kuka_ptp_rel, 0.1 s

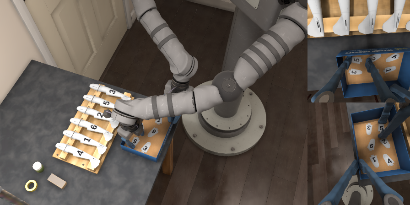R joints 77 2 -107 90 -147 72 -133, 502 150 42, 34 24 -91, 57 -82 0, 1. L joints 67 9 -70 41 98 -101 -7, 666 128 23, -5 -3 -100, -92 -38 6, 46. Camera 837 631 1217, -23 -44 -87, -84 54 -5

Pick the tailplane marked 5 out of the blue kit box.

R: PTP_REL {A1 0.02, A2 0.01, A3 -0.01, A4 0.08, A5 -0.05, A6 0.04, A7 0.05}
R: GRIP(0.0)
L: PTP_REL {A1 -0.25, A2 0.68, A3 -0.12, A4 1.93, A5 0.22, A6 -0.50, A7 1.38}
L: GRIP(47.0)
